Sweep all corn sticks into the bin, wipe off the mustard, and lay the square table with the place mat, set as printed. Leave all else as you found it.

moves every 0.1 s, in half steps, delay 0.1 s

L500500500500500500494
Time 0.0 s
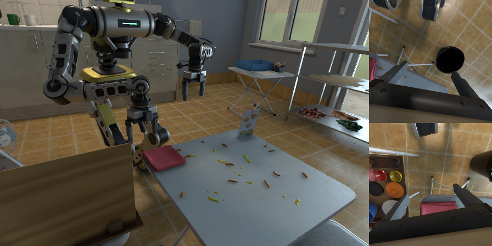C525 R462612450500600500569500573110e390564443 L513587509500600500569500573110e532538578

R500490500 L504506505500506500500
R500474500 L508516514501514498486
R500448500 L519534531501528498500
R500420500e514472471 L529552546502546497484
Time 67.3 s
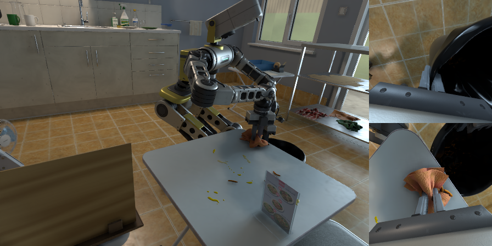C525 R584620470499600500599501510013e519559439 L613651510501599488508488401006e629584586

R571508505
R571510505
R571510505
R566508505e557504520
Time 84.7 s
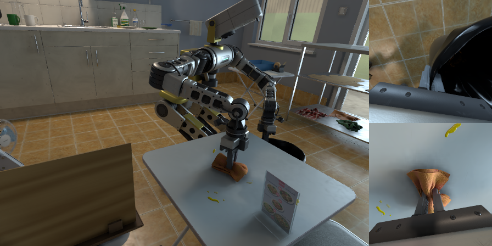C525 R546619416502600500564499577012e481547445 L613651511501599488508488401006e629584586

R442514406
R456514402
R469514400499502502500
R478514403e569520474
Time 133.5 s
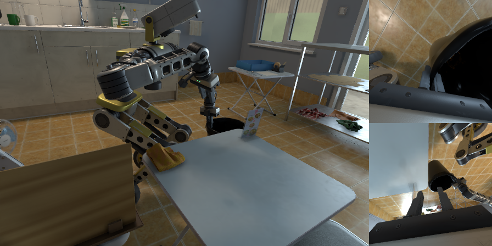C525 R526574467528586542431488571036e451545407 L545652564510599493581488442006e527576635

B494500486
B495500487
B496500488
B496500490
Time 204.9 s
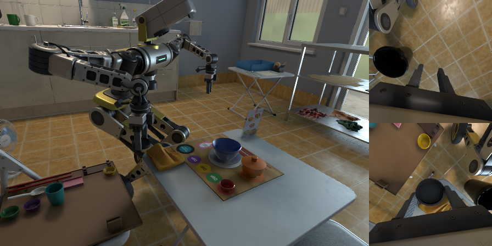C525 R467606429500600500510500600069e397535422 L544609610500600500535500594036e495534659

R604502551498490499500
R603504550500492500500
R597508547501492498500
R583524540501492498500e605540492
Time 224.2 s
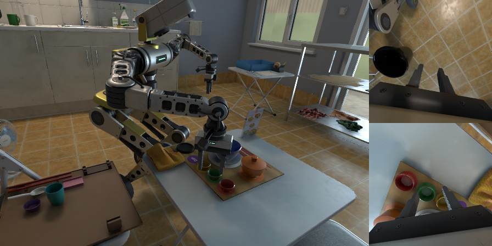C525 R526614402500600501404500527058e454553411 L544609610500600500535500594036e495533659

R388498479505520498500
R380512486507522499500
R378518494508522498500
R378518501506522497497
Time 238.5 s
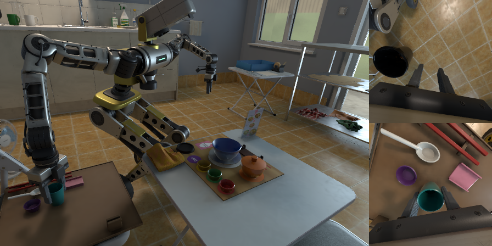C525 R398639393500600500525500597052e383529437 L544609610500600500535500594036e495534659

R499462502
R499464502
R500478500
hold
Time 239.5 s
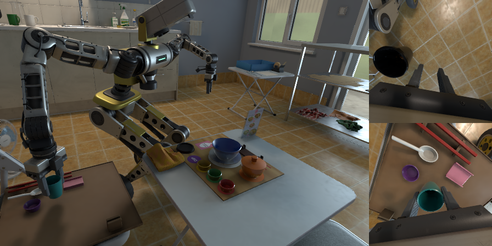C525 R398631393500600500525500597052e381525441 L544609610500600500535500594036e495534659

R563474503
R588466506
R604460510
R610456516
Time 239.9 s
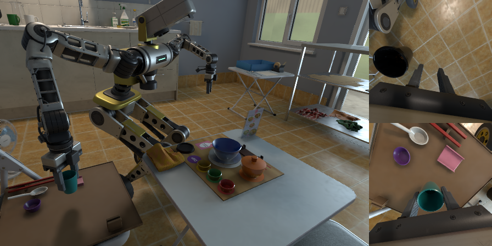C525 R414625394500600500525500597052e384521438 L544609610500600500535500594036e495534659

R610454520
R610454525e518502480
R607454530
R607454534
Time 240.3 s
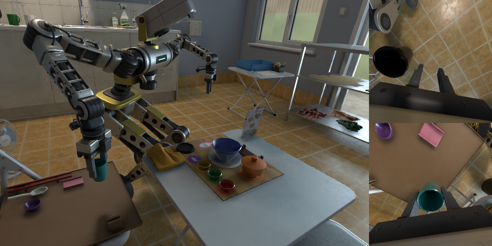C525 R438615399500600500525500597052e389518434 L544609610500600500535500594036e495534659

R606454541
R603454546
R596456549
R591462551
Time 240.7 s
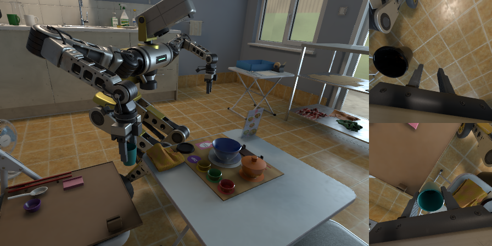C525 R457606407500600500525500597052e395522428 L544609610500600500535500594036e495534659

R591476558
R594492566
R594500573
R591502578
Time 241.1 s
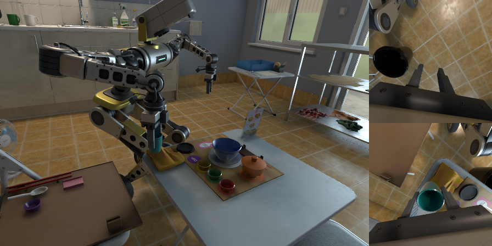C525 R478601420500600500525500597052e407533417 L544609610500600500535500594036e495534659

R587502583
R583506585e619604484
R573520579e613580499
R558534569
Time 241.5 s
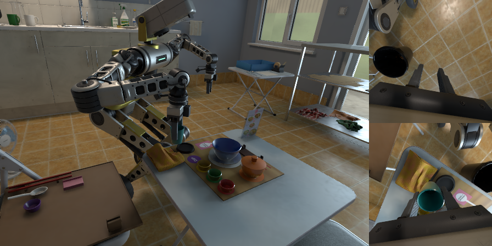C525 R496602437500600500525500597052e430557410 L544609610500600500535500594036e495534659

R535544545
R517544523
R505538507
R501528503500498500516
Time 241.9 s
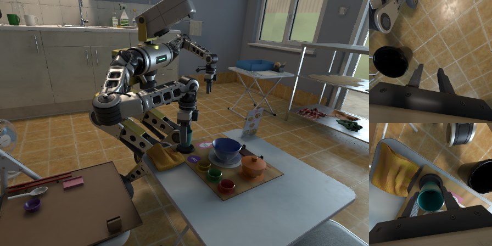C525 R505611448500600500525500597052e443567412 L544609610500600500535500594036e495534659

R498516499
hold
hold
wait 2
R500482500
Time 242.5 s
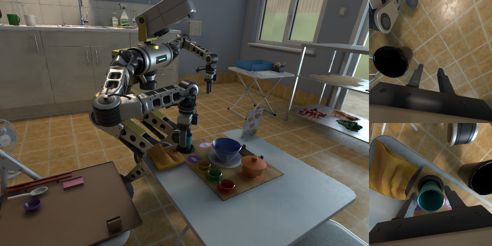C525 R505614448500600500524500597068e443568412 L544609610500600500535500594036e495534659

R500466500
R500452500
R493446496
R473458487
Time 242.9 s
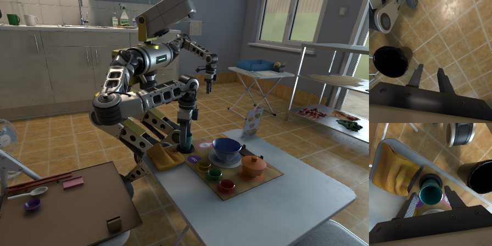C525 R505608448500600500524500597068e444566412 L544609610500600500535500594036e495534659

R450476474502500501497
R427490462
R409498454
R397510450
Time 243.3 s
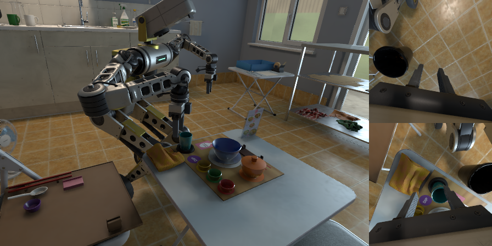C525 R495601442500600500524500597065e431557410 L544609610500600500535500594036e495534659

R394518448500500500496
R391522444e391368568
R392522442
R393526445
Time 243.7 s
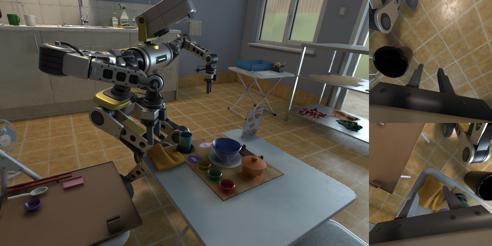C525 R472605431500600500524500597061e404529419 L544609610500600500535500594036e495534659

R395528446499502502497
R397532447
R397534447500500500500
R395534446
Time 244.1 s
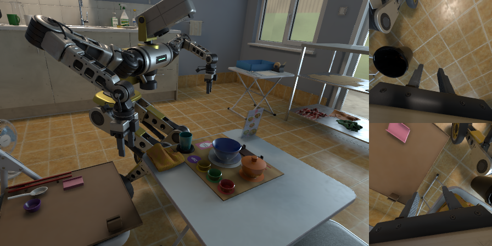C525 R449611419500600500525500597058e392515434 L544609610500600500535500594036e495534659

R395534446e475498529
R397536447
R397536447
R397536447
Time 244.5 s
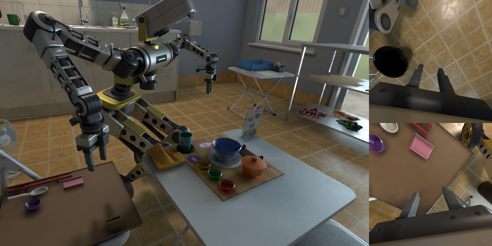C525 R427619408500600501525499597058e387513440 L544609610500600500535500594036e495534659

R396536449
R396536449
R398534448
R402534450
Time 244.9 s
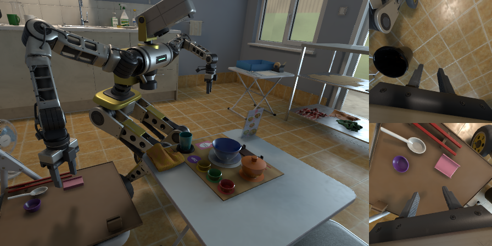C525 R404627396500600501525499597058e383520441 L544609610500600500535500594036e495534659

R409532454
R432522467
R458514477
R481506489
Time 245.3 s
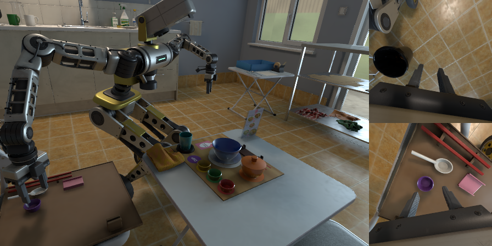C525 R385633387500600501525499597058e380530440 L544609610500600500535500594036e495534659

hold
hold
hold
hold
R501508498
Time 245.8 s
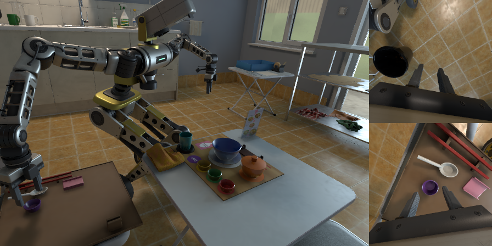C525 R383634385500600501525499597058e380532440 L544609610500600500535500594036e495534659

R501520498
R501534498
R501540498
R503536499
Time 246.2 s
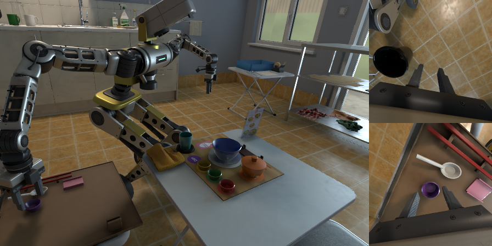C525 R383639385500600501525499597058e381534438 L544609610500600500535500594036e495534659

R500526500
R500512500
hold
R500500500
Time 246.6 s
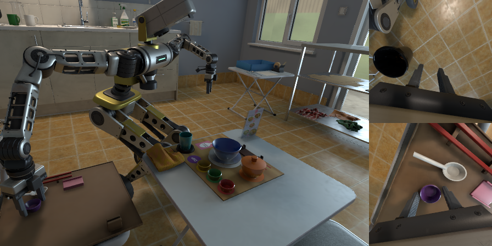C525 R383644385500600500525500597058e382538436 L544609610500600500535500594036e495534659

R500500500500500500460
R500500500500500500460
R500500500500500500460
R500500500500500500490
R500492500500500500490
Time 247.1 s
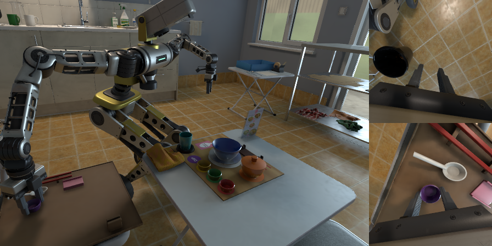C525 R383644385500600500525500597045e382538436 L544609610500600500535500594036e495534659

R500476500500500500490
R499466502
R500464500
R500472500
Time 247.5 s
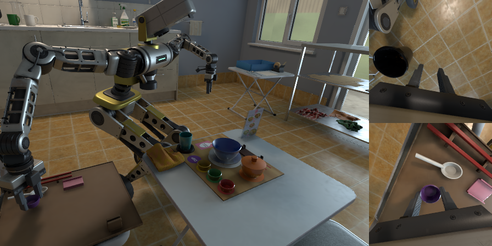C525 R383639385500600500525500597045e381535437 L544609610500600500535500594036e495534659

R500486500
hold
hold
hold
R515494506
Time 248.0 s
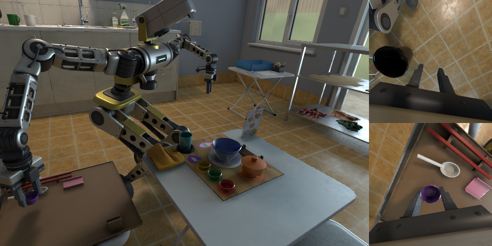C525 R383636385500600501524500597045e380533439 L544609610500600500535500594036e495534659

R533488511
R560478520
R585470529
R602464534
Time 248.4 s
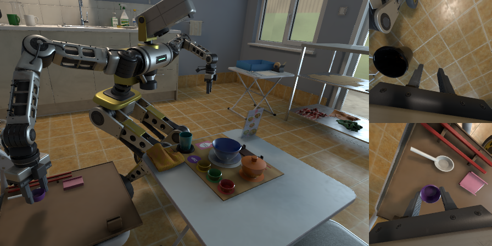C525 R390633387500600500524500597045e381529439 L544609610500600500535500594036e495534659

R608464537
R609464535
R609462535
R609462538
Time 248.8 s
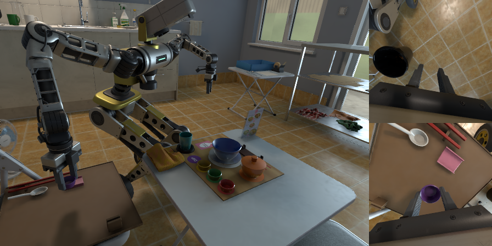C525 R410627394499600500524500597045e386519438 L544609610500600500535500594036e495534659

R609462538
R609462535e518502480
R609462535e519512474
R609462538e523520467
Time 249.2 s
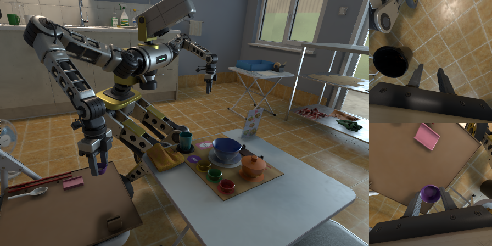C525 R437617403500600500524500597045e391517434 L544609610500600500535500594036e495534659

R609464538
R609464535
R607466534
R606478536
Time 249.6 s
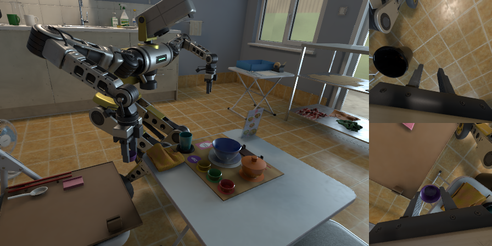C525 R458610410500600500524500597045e397523426 L544609610500600500535500594036e495533659

R606490536
R610498536
R613500535498500499500
R612502537
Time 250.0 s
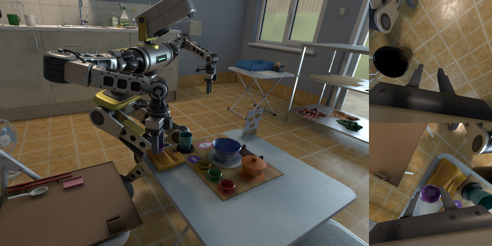C525 R484606419500600501525499597045e413540414 L544609610500600500535500594036e495533659

R606506536
R592524533e600570501
R573544525
R550552517
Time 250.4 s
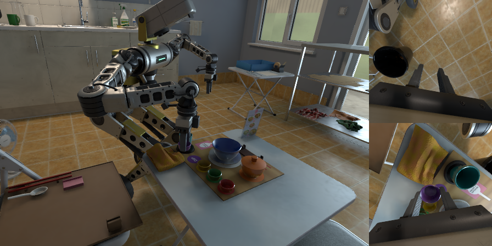C525 R504607426500600500525500597045e437561411 L544609610500600500535500594036e495533659

R530552512
R513540505
R502530501500500500513
R500514500
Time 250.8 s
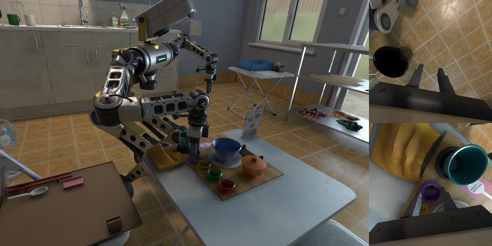C525 R514617429500600500525500597045e444568412 L544609610500600500535500594036e495533659

hold
hold
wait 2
R500484500
R498468499
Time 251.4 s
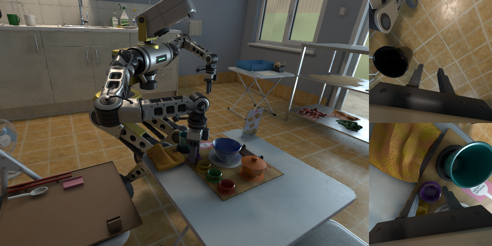C525 R514620429500600500525500597058e444568413 L544609610500600500535500594036e495533659

R484460491500496500500
R470460481500492500500
R448462466500488500500
R428466457500486500500
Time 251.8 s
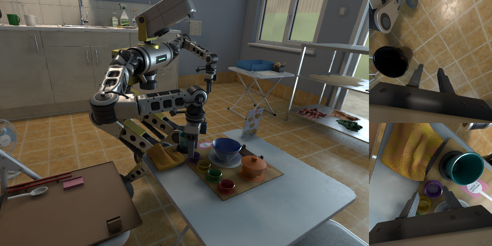C525 R510612427500600500522500598058e440565411 L544609610500600500535500594036e495533659

R408478451500482500500
R396492449502478501500
R388498451502476501500
R385500459500476500500e406386541
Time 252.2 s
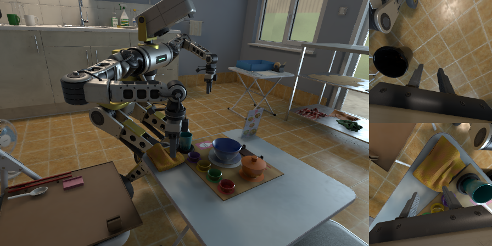C525 R492608417500600500508500600058e420548411 L544609610500600500535500594036e495533659

R391504469500478500500e420402549
R397512475500480500500
R396528481500478500500
R391542485499478502500
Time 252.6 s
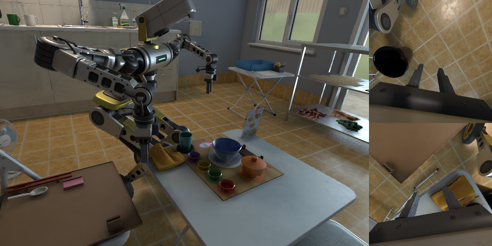C525 R468609410500600500492500600058e402527421 L544609610500600500535500594036e495533659

R389548493499478502500
R388550499500476500500
R389548507500476500500
R388548511500478500500
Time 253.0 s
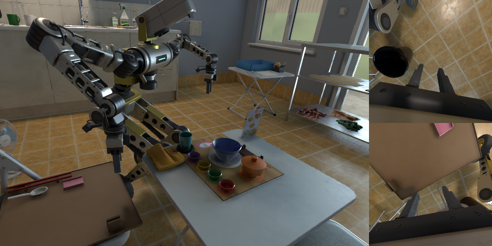C525 R444619408500600500475500597058e395516431 L544609610500600500535500594036e495533659

R389548518500478500500e477490529
R391546524499478502500e476498526
R397544529499480502500
R405540532502482501500
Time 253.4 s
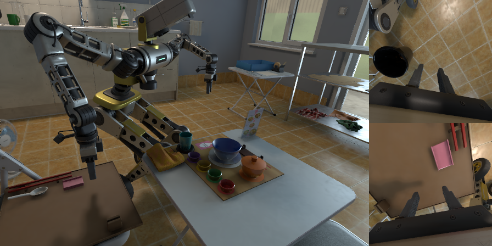C525 R420629412501600500459500591058e390514437 L544609610500600500535500594036e495534659

R429528525502486501500
R456516517499490502500
R479508509
hold
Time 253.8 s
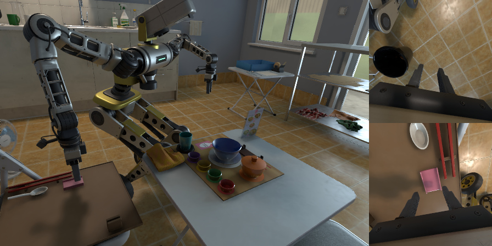C525 R405636417500600500450500586058e387514439 L544609610500600500535500594036e495534659

hold
hold
hold
R501508498
R502518497
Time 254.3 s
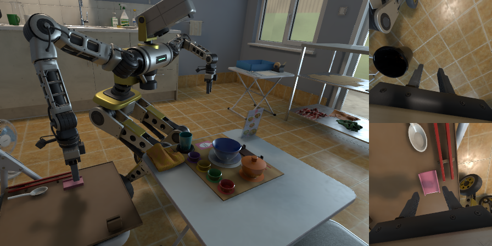C525 R404636417500600500449500586058e387514439 L544609610500600500535500594036e495534659

R502530497
R502538497
R502534497
R500524500
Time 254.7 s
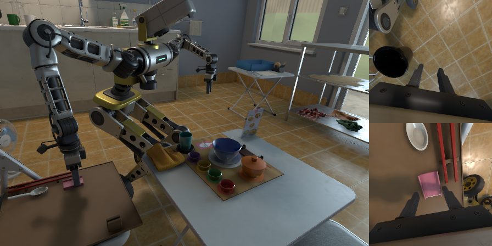C525 R404642417500600500449500586058e389519434 L544609610500600500535500594036e495534659

hold
hold
hold
R500500500500500500460
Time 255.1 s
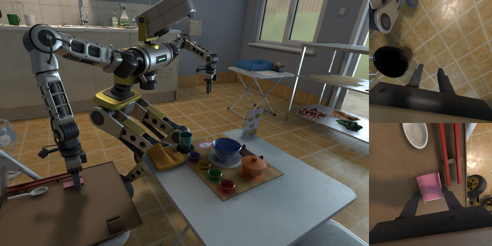C525 R404645417500600500449500586058e390521432 L544609610500600500535500594036e495534659

R500500500500500500460
R500500500500500500460
R500500500500500500490
R500492500500500500490
R500478500500500500490
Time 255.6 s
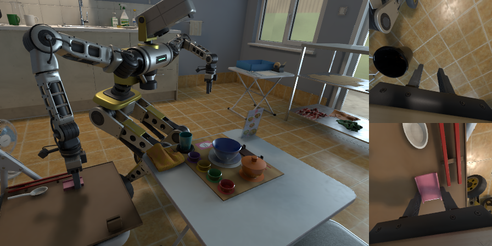C525 R404645417500600500449500586047e390521432 L544609610500600500535500594036e495534659

R500466500e484478528
R500462500e485476531
R500472500
R500486500
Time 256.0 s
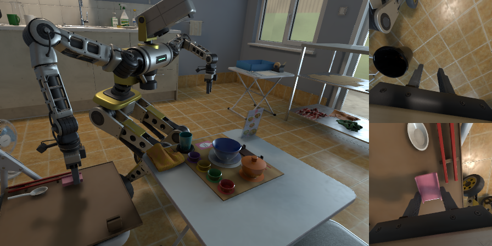C525 R404639416500600500449500586047e388517437 L544609610500600500535500594036e495534659

hold
hold
hold
R514496496
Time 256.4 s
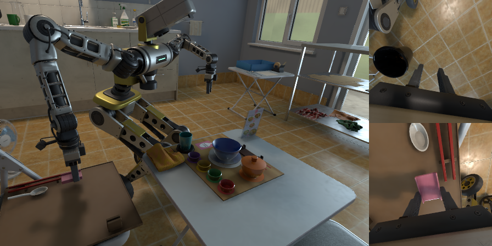C525 R404637416500600500449500586047e387515438 L544609610500600500535500594036e495534659

R533488491
R562474484
R584464480
R599458479
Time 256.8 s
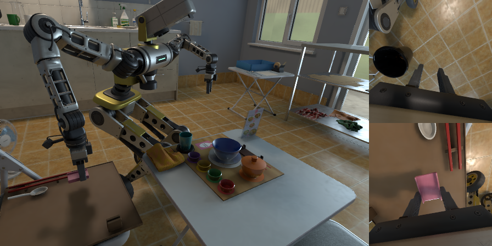C525 R411634414500600500449500586047e389514437 L544609610500600500535500594036e495534659

R606454481
R610452488e511514481
R610452492
R609450497
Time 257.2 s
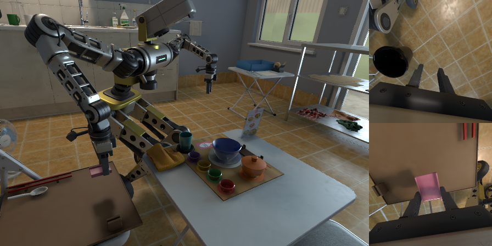C525 R437623411499600500449500586047e392515433 L544609610500600500535500594036e495534659

R608450503
R607448509
R609450515
R606456523
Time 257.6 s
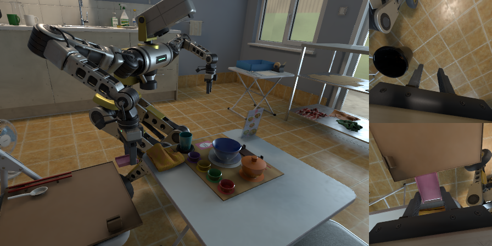C525 R457613411499600500449500586047e398521426 L544609610500600500535500594036e495534659

R604464528
R604470535
R605476545
R603478553
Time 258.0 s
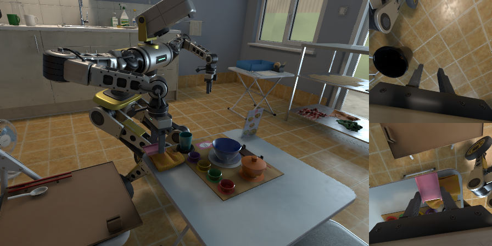C525 R483604419500600500449500586047e410536415 L544609610500600500535500594036e495534659

R602480559e620606478
R597484568
R595488576500498500500
R590496580e621538513
